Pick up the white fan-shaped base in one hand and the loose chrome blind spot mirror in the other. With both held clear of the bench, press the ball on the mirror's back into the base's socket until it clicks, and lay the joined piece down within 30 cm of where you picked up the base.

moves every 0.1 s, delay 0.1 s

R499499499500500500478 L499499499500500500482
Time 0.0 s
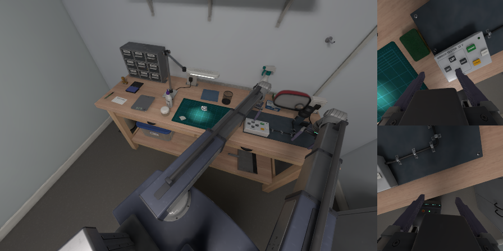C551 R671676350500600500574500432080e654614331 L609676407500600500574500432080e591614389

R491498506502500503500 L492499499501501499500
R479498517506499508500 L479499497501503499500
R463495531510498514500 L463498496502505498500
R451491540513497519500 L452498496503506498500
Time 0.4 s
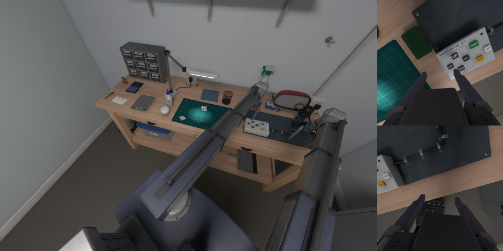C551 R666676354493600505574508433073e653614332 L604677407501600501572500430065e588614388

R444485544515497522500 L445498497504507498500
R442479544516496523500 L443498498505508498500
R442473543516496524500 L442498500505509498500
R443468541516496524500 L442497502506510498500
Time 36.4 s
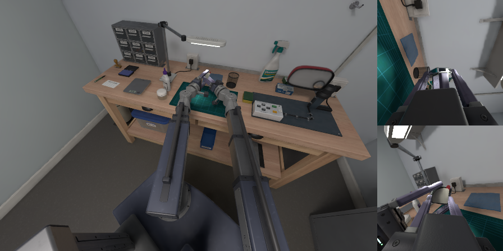C551 R527614436456501590583540540041e553614354 L530613438555499584498400500057e493614361

hold
R501499499500500500500
hold
R503499496
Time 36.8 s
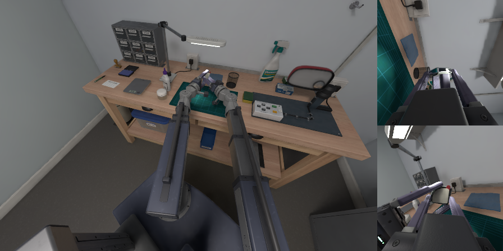C551 R527614435456501590583540540047e553614354 L530614439554499584498400500057e493614361

R506498489
R510498480
R513498473
R515498469 L499500499498501498500
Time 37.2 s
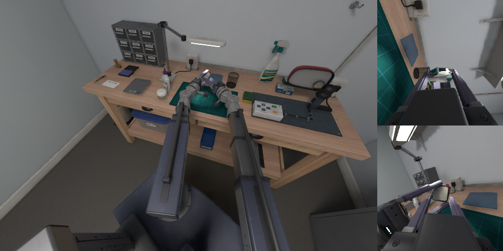C551 R529614431456500590583540540047e555614351 L530614439554499584498400500057e493614361

R516499468 L496502500494502494500
R515499469 L492506501489504490500
R515499469 L488510501484506486500
R514498472 L485513500480506484500
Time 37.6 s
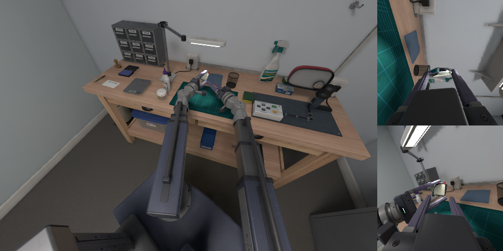C551 R535614419456500590583540540047e559614339 L528615439557502582489401510057e491614362

R512498477 L483515499478505483500
R507499485 L482517498476504484500
R504499493 L481519497475503485500
L480520496475502486500
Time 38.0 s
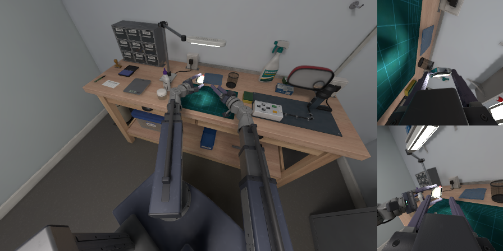C551 R539614411456500590583540540047e563614330 L521622439565513575470414540057e482614366

L478520495474501486500
L477520493473500487500
L476521492473499488500
L476521491473497489500
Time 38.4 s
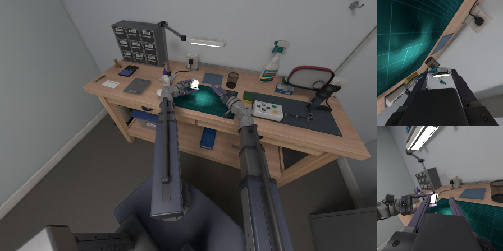C551 R539614411456500590583540540047e563614330 L512630437569526568457440567057e473614369

L475521491472496489500
L475521489472495490500
L473521488472494490500
L476518488475494492500
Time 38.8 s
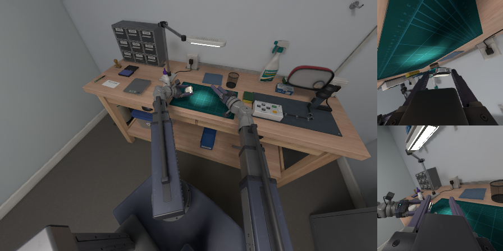C551 R539614411456500590583540540047e563614330 L502638433570539559446475580057e464614371

L481514490480495494500
L488512493487496498500
L495512497491498502500
L499510499495499504500
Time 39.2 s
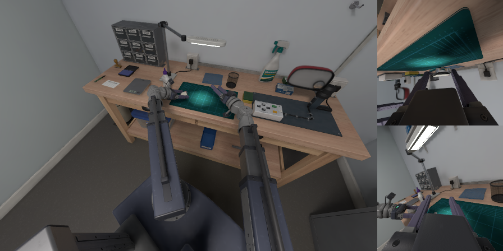C551 R539614411456500590583540540047e563614330 L495644430569549553440499580057e458614372

L501505500
L501501499
hold
hold
hold
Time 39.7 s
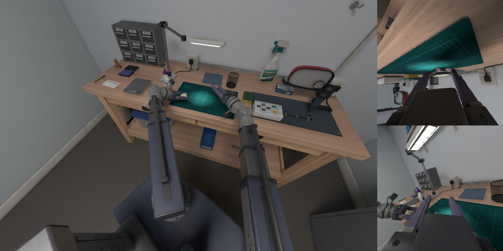C551 R539614411456500590583540540047e563614330 L495647430568553552440499580057e458614373

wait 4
R501501499 L501501499
R501507499e500509500 L501507499e500509501
R501516499e500517500 L501515500e500517501
R500521499e500522500 L501520500e500522501
R500519499e500521500 L501519500e500521501
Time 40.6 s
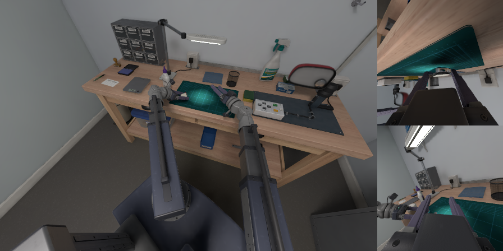C551 R539614411456501590583540540047e563612330 L495647430568552552440499580057e458612373

R501511499e500513500 L501512499e500513500
hold
R501499500
hold
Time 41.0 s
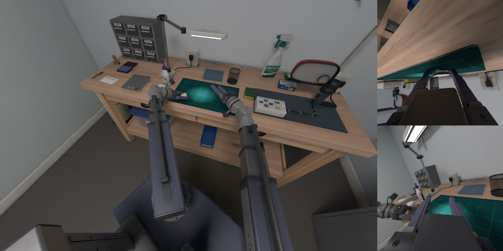C551 R539614411456500590583540540047e563614330 L495647430568552552439499580057e458614373

hold
hold
L500499499500500500514
hold
R501499499
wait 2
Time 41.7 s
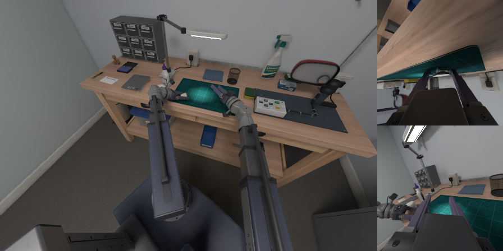C551 R539614411456500590583540540047e563614330 L495647430568553552439499580058e458614373

hold
L501495500502500498500
L500478499507500492500
L496461496512500485500
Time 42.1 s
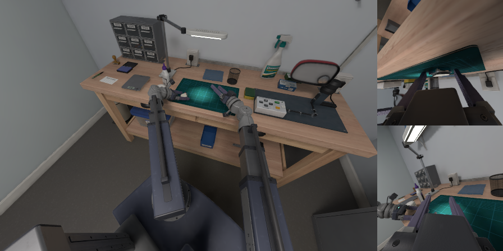C551 R539614411456500590583540540047e563614330 L495646430568552552440499580071e458614373

L489449490515500481500
L484450487515500481500
L488466490510500488500
L495484495
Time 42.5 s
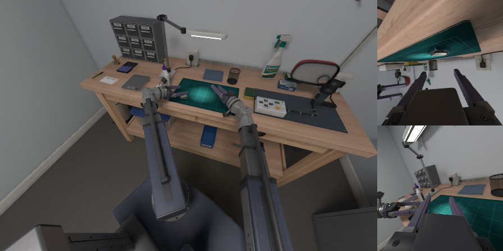C551 R539614411456500590583540540047e563614330 L491630427576526559439499579071e451614367

hold
L501498499
hold
hold
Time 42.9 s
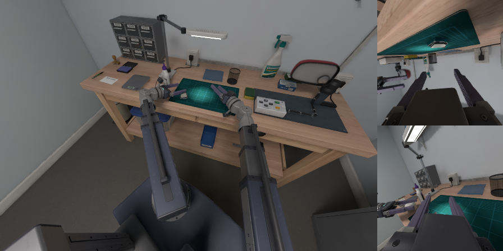C551 R539614411456500590583540540047e563614330 L490627426578521560439499579071e450614365

hold
hold
hold
hold
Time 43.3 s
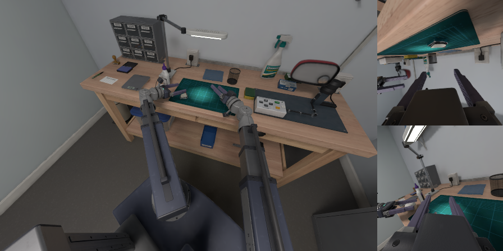C551 R539614411456500590583540540047e563614330 L490627426578521560439499579071e450614365

hold
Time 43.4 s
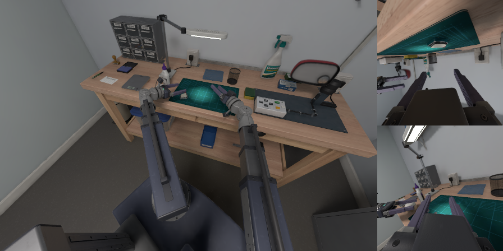C551 R539614411456500590583540540047e563614330 L490627426578521560439499579071e450614365

hold
hold
hold
hold
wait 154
done
